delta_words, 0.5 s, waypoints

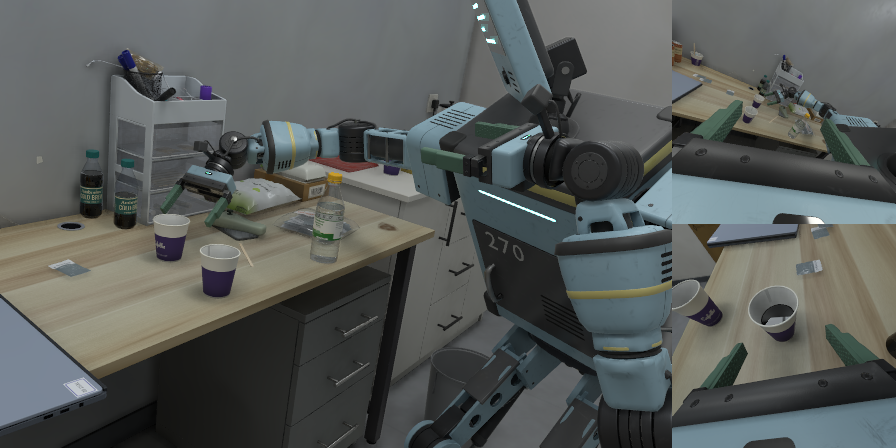R -272 462 1388, -33 60 -73, -91 -1 41, 110. L 190 139 884, -68 7 73, 69 -28 67, 110. Camera 547, 4 30 95, 99 -14 0

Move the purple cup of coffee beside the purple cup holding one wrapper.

R left 20 down 41 near 59 cw 1 L right 0
